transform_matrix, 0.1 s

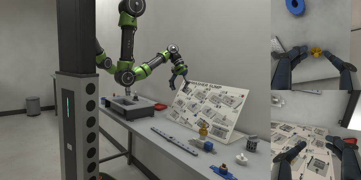R 322 -421 224, 0 1 -100, 7 100 0, 51, tips 0 -34 145, 12 34 147, -12 34 147. L 650 274 17, 0 0 -100, 58 81 0, 43, tips 0 31 145, 12 -30 146, -12 -30 146. Base. Camera -673 -847 413, 78 60 -19, 61 -79 4
right matrix: -0.998 0.070 -0.003 0.322 0.070 0.998 0.005 -0.421 0.003 0.005 -1.000 0.224; gripper: 0.051; thumb: 0.000 -0.034 0.145; index: 0.012 0.034 0.147; middle: -0.012 0.034 0.147
left matrix: -0.812 0.583 0.000 0.650 0.583 0.812 0.005 0.274 0.002 0.004 -1.000 0.017; gripper: 0.043; thumb: 0.000 0.031 0.145; index: 0.012 -0.030 0.146; middle: -0.012 -0.030 0.146
base: 0.000 0.000 0.000

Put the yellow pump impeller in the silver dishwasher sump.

right matrix: -0.998 0.071 -0.003 0.322 0.070 0.997 0.005 -0.421 0.003 0.005 -1.000 0.224; index: 0.012 0.033 0.146; middle: -0.012 0.033 0.146
left matrix: -0.813 0.583 0.001 0.651 0.583 0.813 0.005 0.274 0.002 0.004 -1.000 0.018; gripper: 0.034; thumb: 0.000 0.026 0.146; index: 0.012 -0.025 0.146; middle: -0.012 -0.025 0.146
